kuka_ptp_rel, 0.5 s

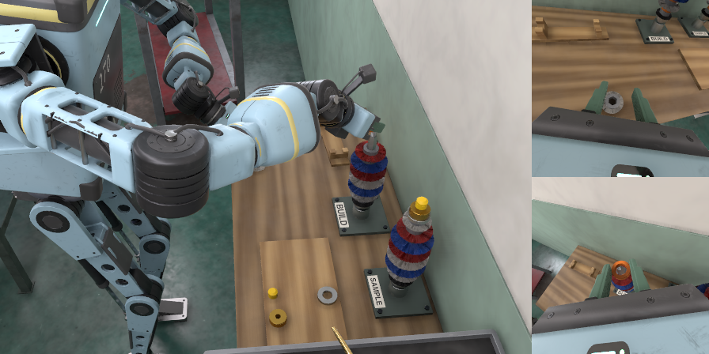R joints 103 40 -103 94 67 -30 -149, 616 -116 311, 61 49 -62, 63 -78 0, 32. L joints 41 38 -85 120 -16 -67 -102, 376 89 72, 75 -23 -62, -29 -96 0, 43. Torso joints 508. Base. Camera 412 -938 971, -1 71 -70, 100 -1 -2

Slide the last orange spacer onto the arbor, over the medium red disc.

R: PTP_REL {A1 -0.44, A2 -2.41, A3 0.50, A4 -2.28, A5 0.25, A6 -0.01, A7 0.29}
R: GRIP(0.4)
L: PTP_REL {A1 -1.86, A2 1.03, A3 -0.61, A4 0.00, A5 -2.61, A6 0.38, A7 1.82}
